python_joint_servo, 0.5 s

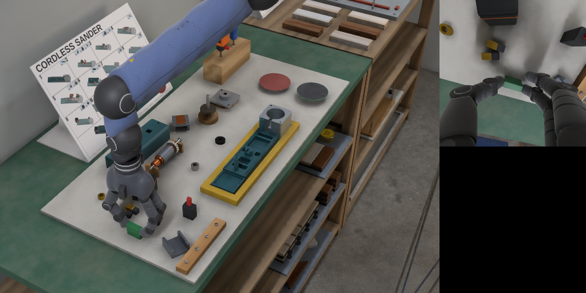R joints 75 -1 -99 55 -74 -8 -29, 848 151 46, 0 0 -100, -100 9 0, 36, tips 0 -28 176, 15 34 178, -15 27 179. Torso joints 926. Base. Camera 438 1167 1158, 15 -76 -63, -98 -19 0
arm.servo_j([1.302, -0.023, -1.727, 0.960, -1.292, -0.140, -0.498])
arm.gripper.move(0.036)
arm.move_thumb(0.000, -0.028, 0.176)
arm.move_index(0.015, 0.034, 0.178)
arm.move_middle(-0.015, 0.027, 0.179)
torso.move(0.926)
base.move(0.000, 0.000, 0.000)

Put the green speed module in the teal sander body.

arm.servo_j([1.311, -0.018, -1.721, 0.976, -1.302, -0.140, -0.489])
arm.gripper.move(0.022)
arm.move_thumb(0.000, -0.021, 0.174)
arm.move_index(0.015, 0.033, 0.178)
arm.move_middle(-0.015, 0.017, 0.175)
